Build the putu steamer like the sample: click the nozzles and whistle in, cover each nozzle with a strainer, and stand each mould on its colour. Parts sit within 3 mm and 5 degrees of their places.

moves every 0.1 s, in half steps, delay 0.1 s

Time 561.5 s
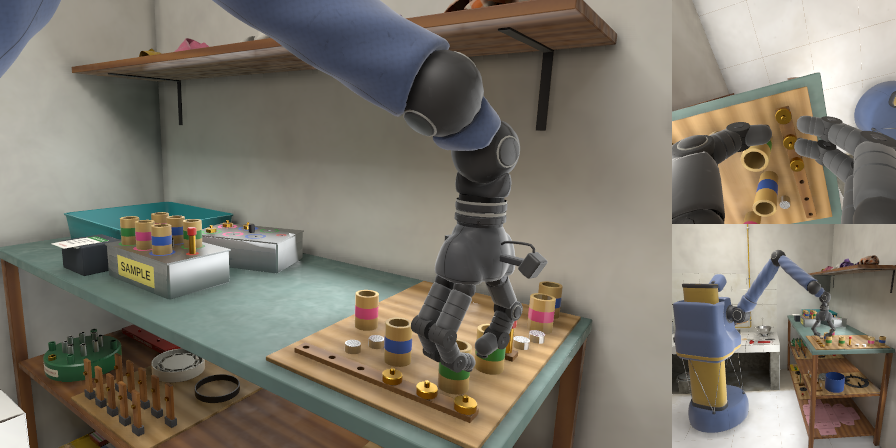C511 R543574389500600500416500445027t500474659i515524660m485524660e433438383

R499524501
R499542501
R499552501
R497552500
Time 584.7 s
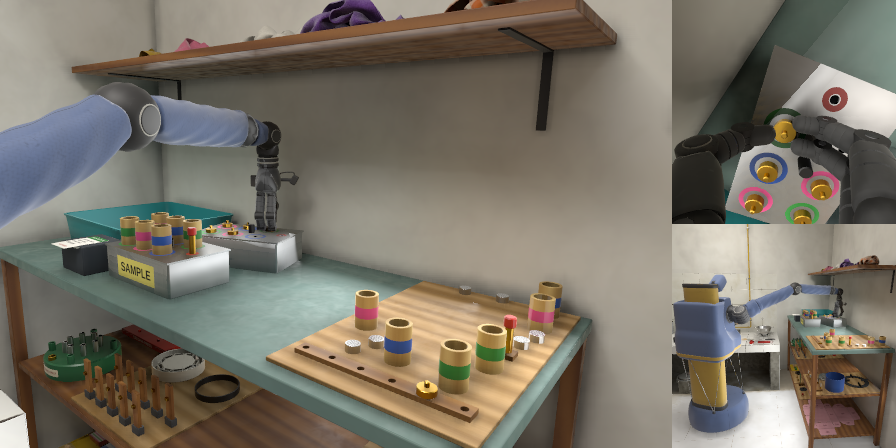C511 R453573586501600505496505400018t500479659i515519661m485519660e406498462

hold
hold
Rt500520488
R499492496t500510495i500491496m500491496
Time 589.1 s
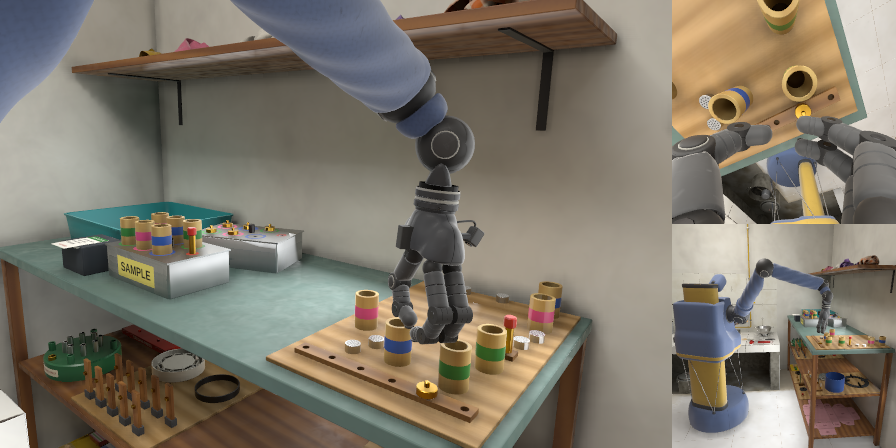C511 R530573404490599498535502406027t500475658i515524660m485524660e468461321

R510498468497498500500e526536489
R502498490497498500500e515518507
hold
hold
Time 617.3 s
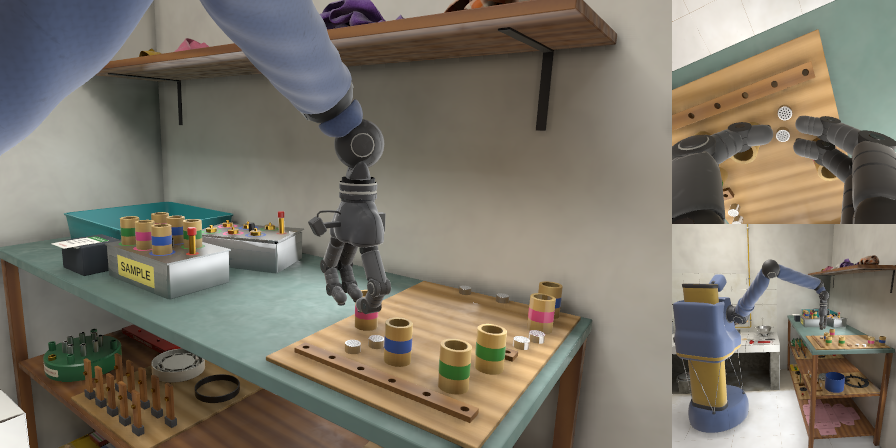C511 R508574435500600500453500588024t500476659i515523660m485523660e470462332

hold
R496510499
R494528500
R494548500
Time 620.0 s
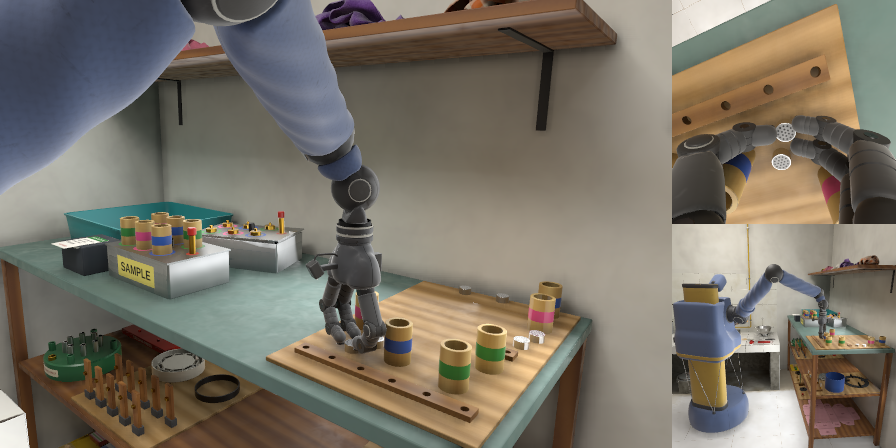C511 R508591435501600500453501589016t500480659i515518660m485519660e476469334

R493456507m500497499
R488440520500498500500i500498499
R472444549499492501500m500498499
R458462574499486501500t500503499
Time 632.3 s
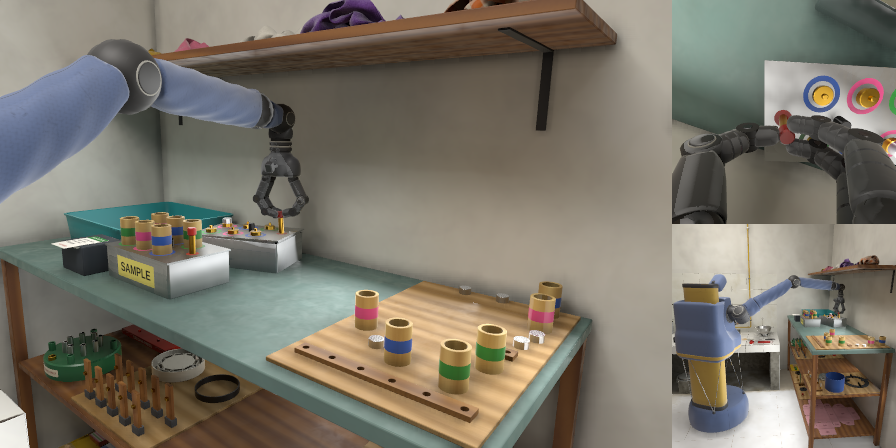C511 R463561571500600500406500534006t500484657i515513660m485514660e410482452

hold
hold
hold
R501502496
R503496494
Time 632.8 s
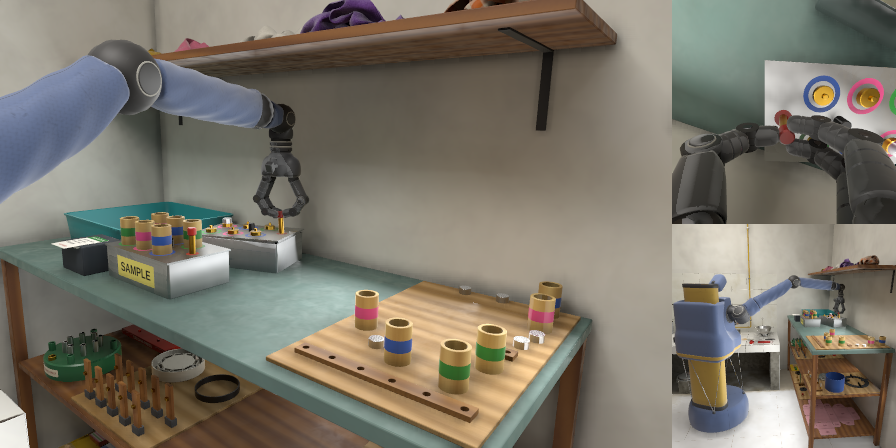C511 R463561571500600500406500534006t500484657i515513660m485514660e410482452

R503488494
R501480496
R500472494
R499474496t500510496i500490495m500489494
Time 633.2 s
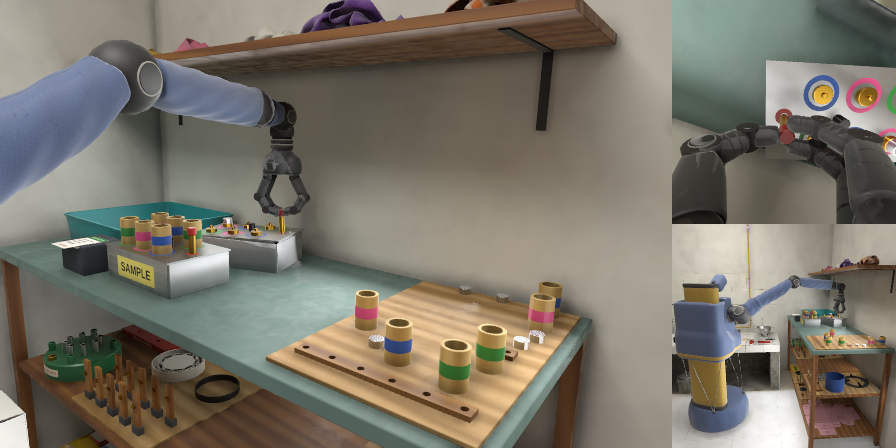C511 R464560571499600500406500534006t500484658i515513660m485514660e410482452

R499482496t500507497i500492496m500491495
R497492497
hold
hold
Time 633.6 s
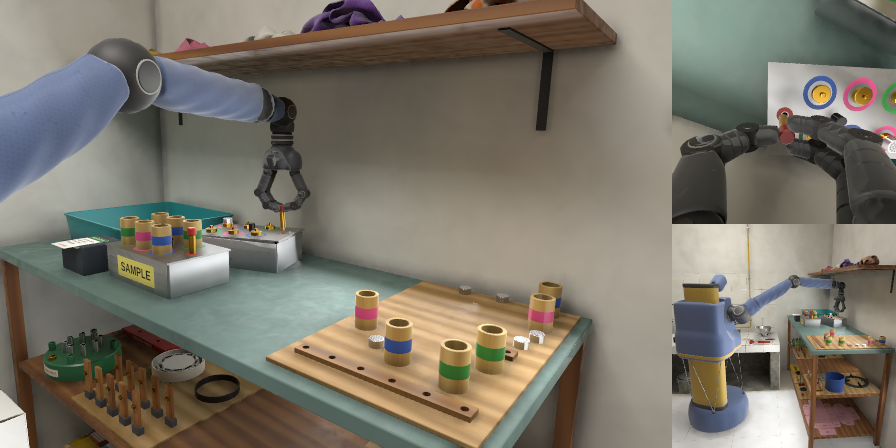C511 R464557571500600500406500534006t500484658i515512660m485513660e410481452

R514496489
R533496482
R544496479
R543498481
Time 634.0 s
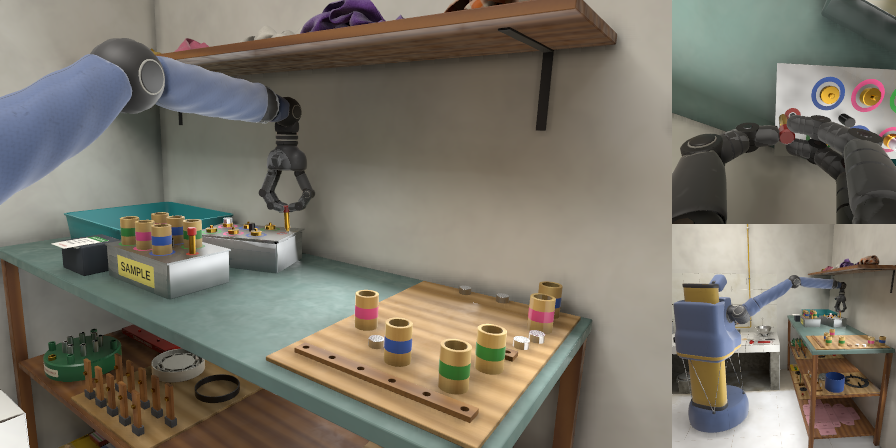C511 R469557569500600500406500534006t500484658i515512660m485513660e412481451

R529508486
R516518490
R506532494
R501540496
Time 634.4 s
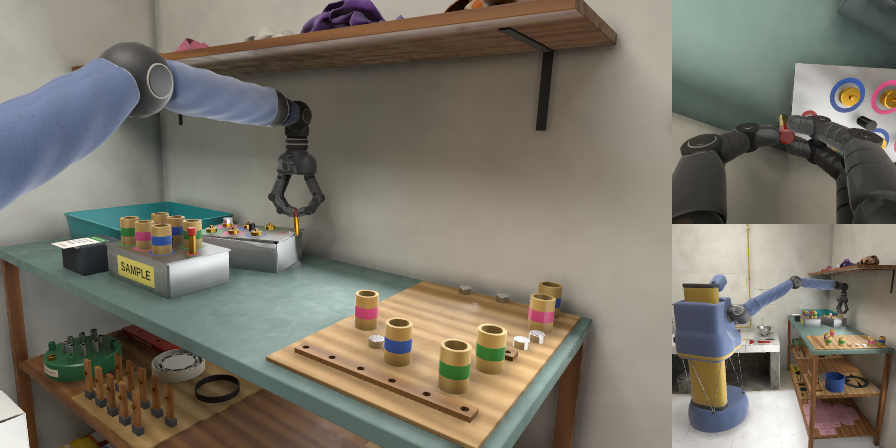C511 R474560567500600500406500534006t500484658i515512660m485513660e415483450

R499542496
R497536497
R492522497
R490508498
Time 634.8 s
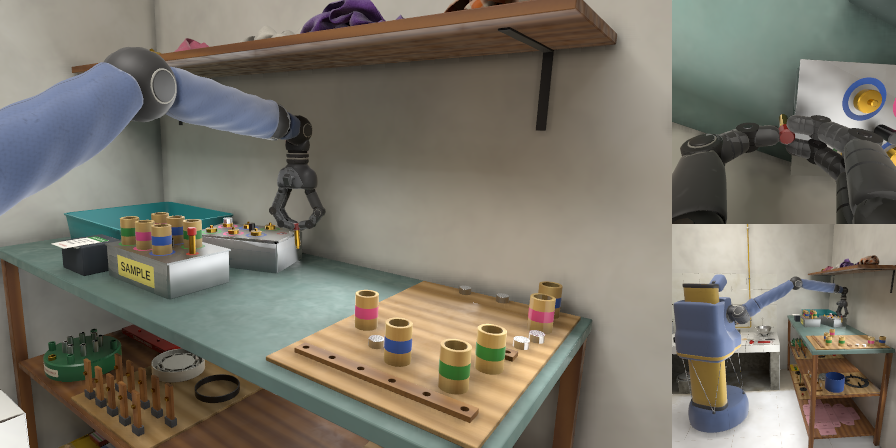C511 R474570567500600500406500534006t500484658i515512660m485513660e416484451

R492496500
R493494498
R493496498
R493496498
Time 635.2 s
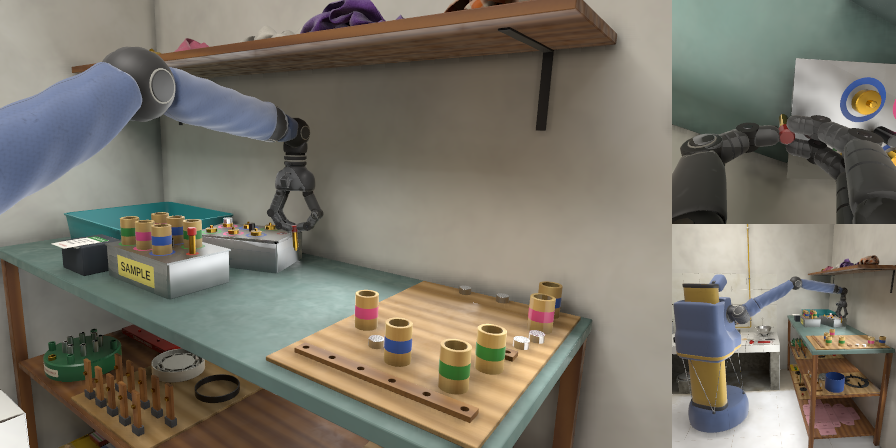C511 R473570568500600500406500534006t500484658i515512660m485513660e416484451

R493496498t500508497i500492495m500490494
R493496498t500509496i500491494m500489493
R493496498t500510496i500490494m500488493
Rt500511495m500487492
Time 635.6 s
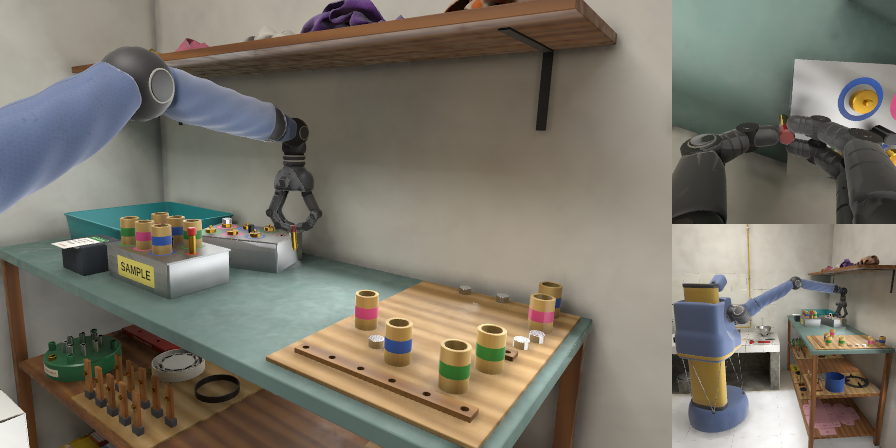C511 R472570568500600500406500534006t500484658i515512660m485513660e415484451

R494496497t500510496m500489493
Rt500511495m500488492
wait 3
R501494496
R504490496
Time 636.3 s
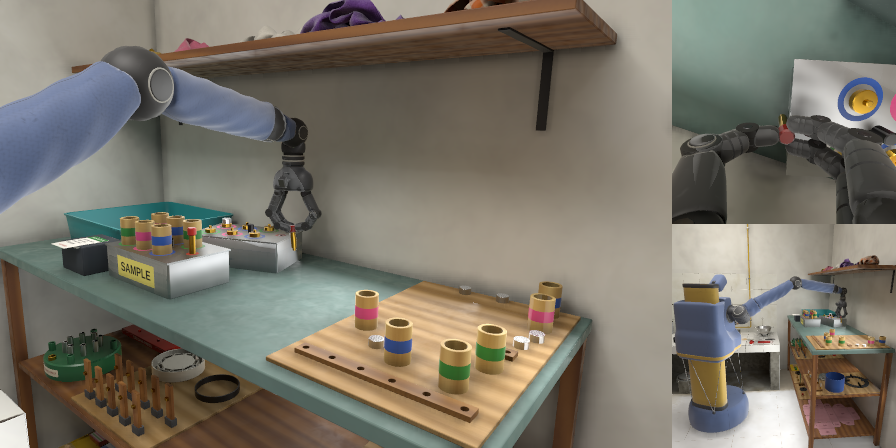C511 R472570568500600500406500534006t500484658i515512660m485513660e415484451

R506474494
R503454494t500507497i500492495m500490494
R503438494501500501500t500507498
R499438496503500503500
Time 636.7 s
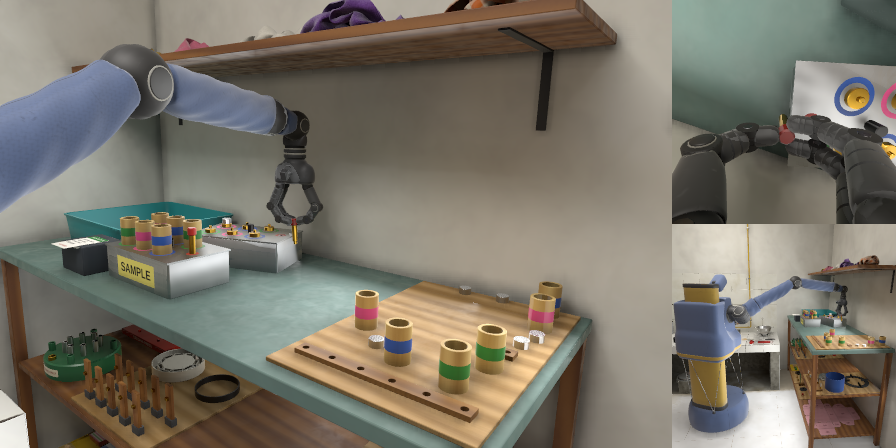C511 R473564568500600500406500534006t500484658i515512660m485513660e415483451

R484456501504500507500
R463476508506500509500
R453492512504500507500
R449496513504500507500
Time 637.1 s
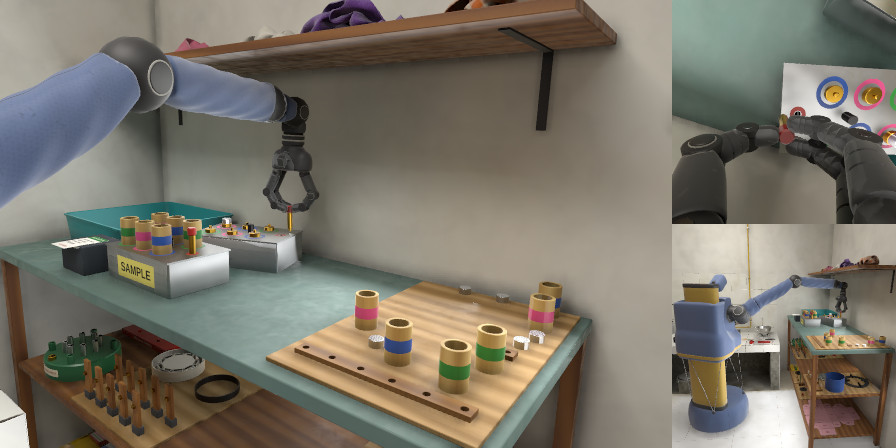C511 R468557569495600503406494534006t500484658i515512660m485513660e416481449

R467498507
R489496500
hold
hold
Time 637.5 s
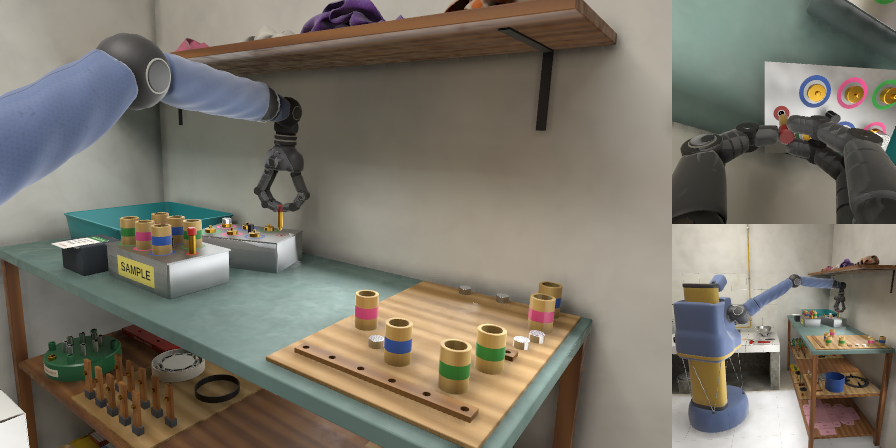C511 R463557571493600504406492534006t500484658i515512660m485513660e415480449

R499506496t500509497i500491495m500489493
R499516496500500497500t500512494i500488493m500486491
R499518496
R497512497t500513494i500487492m500485491
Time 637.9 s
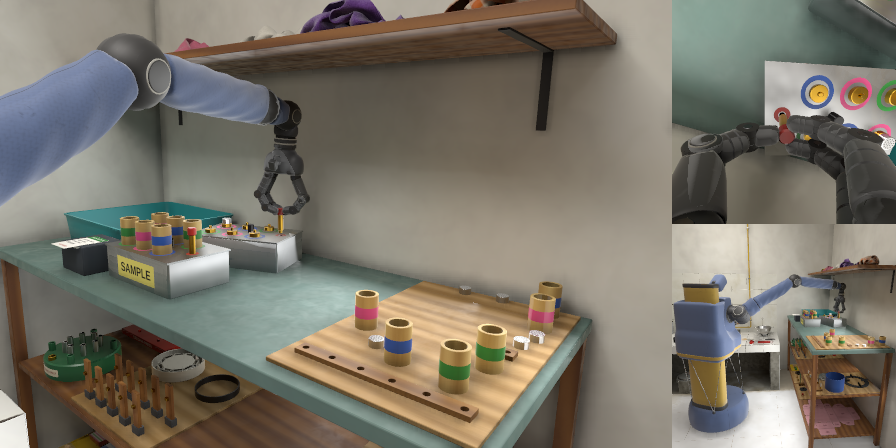C511 R463560571493600504406492534006t500484658i515512660m485513660e415480449

R499510496
R499510496
R499514496
R499520496t500514493i500486492m500484490
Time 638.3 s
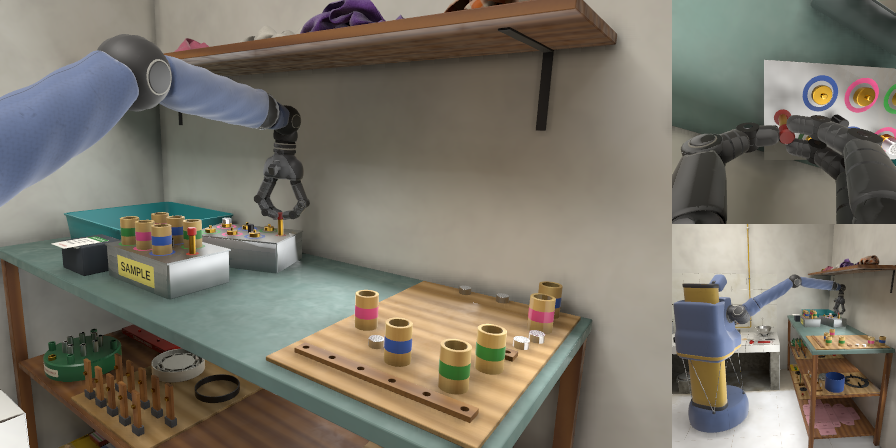C511 R463562571494600504406493534006t500484658i515512660m485513660e415480449

R500524497t500516492i500485491m500483489
R500528497t500519488i500484490m500483490
Rt500520488i500483490m500482490
R500524497
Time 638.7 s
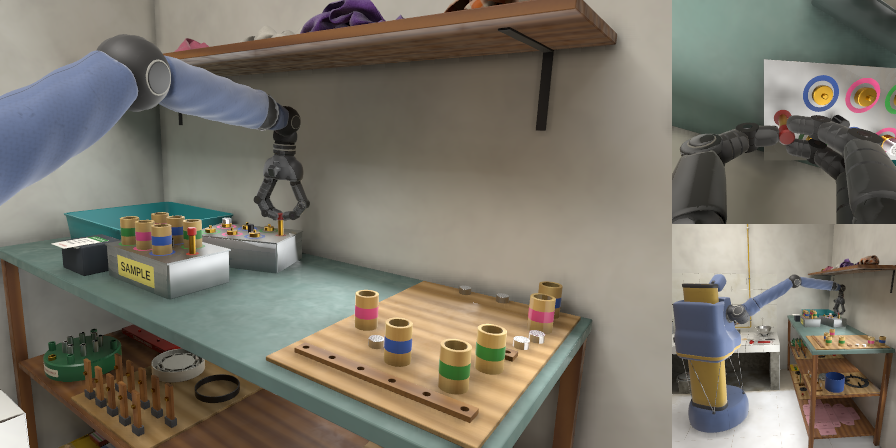C511 R463563571494600505406493534006t500484657i515512659m485513660e415481449

R500510497
R499498496
R499496496
hold
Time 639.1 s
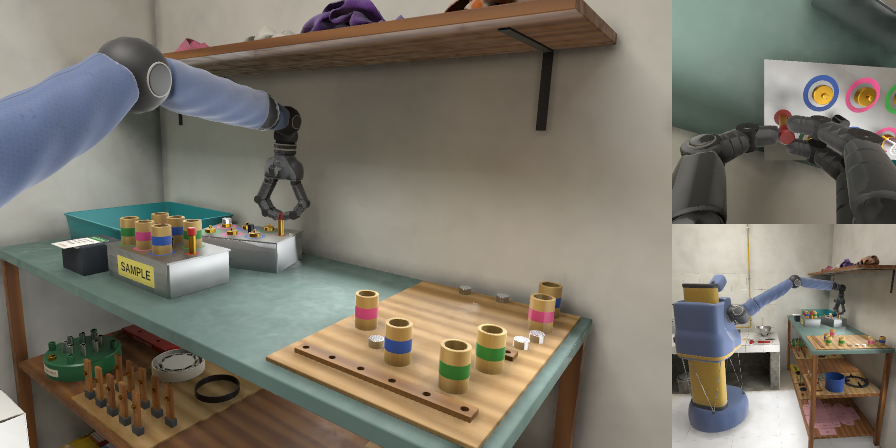C511 R463563571493600504406492534006t500484658i515512660m485513660e415481449

hold
R497494494
hold
hold
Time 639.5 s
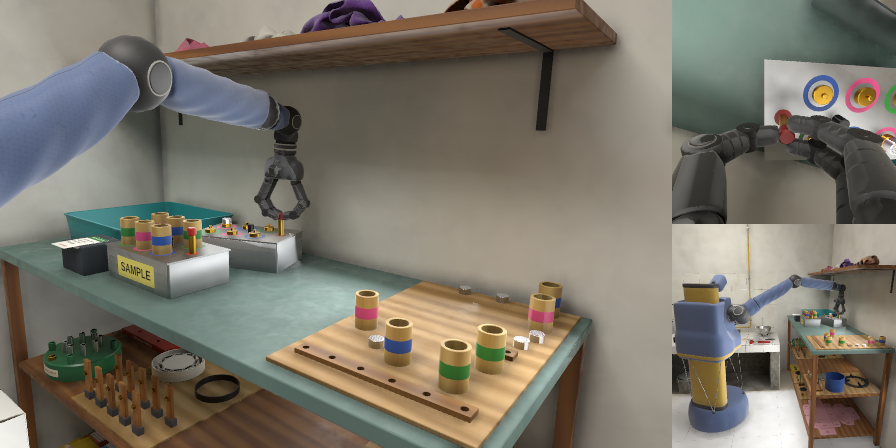C511 R463563571493600504406492534006t500484658i515512660m485513660e415480449

R499494496
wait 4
Rt500514492i500487493m500487493
R499496496t500504498i500496498m500496498
Rt500499500i500501500m500501500
Rt500497500i500502500m500502500
Rt500496500i500504500m500504500
Rt500496500i500505500m500505500
